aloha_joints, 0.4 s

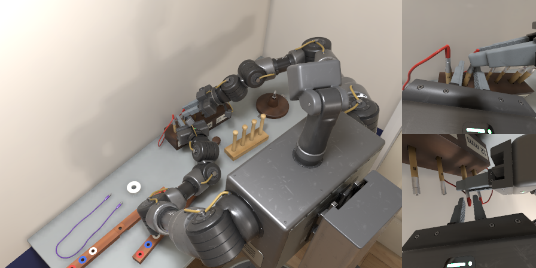R joints 75 41 -93 109 -24 -24 89, 602 -87 151, 55 61 -57, -74 67 0, 19. L joints 43 3 -91 86 58 -47 -153, 613 -78 111, 95 -28 -17, -28 -96 0, 23. Torso joints 744. Base. Camera -201 540 1246, 48 -42 -77, -65 -76 1
[0.751, 0.050, -1.590, 1.503, 1.020, -0.821, -2.678, 0.21, 1.314, 0.710, -1.618, 1.909, -0.423, -0.425, 1.551, 0.17, 0.744, 0.000, 0.000, 0.000]

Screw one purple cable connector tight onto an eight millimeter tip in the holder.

[0.732, 0.068, -1.622, 1.594, 1.134, -0.843, -2.787, 0.21, 1.377, 0.771, -1.626, 2.008, -0.494, -0.443, 1.493, 0.17, 0.744, 0.000, 0.000, 0.000]
